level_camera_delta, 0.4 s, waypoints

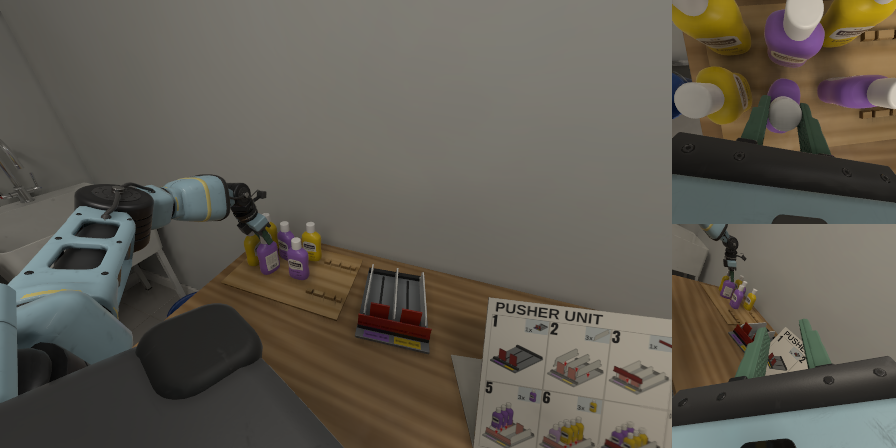R 345 255 35, -41 -1 91, 66 -70 29, 36. L -246 484 698, 22 93 29, 78 1 -62, 32. Base. Head 41 31. Camera 1432, 0 52 85, 100 0 0

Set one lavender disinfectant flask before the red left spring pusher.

R500500500500500500500 L507467495500495500468 B500500500
